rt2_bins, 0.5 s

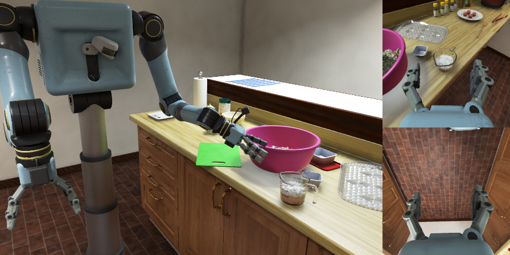R 515 -241 1100, 0 0 -100, 0 100 0, 104. L 467 467 1089, 66 60 -44, 68 -74 0, 104. Camera 1171 -273 1492, -81 50 -30, 53 85 0

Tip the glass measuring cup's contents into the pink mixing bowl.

0 128 128 128 128 128 128 0 131 126 74 142 116 136 0
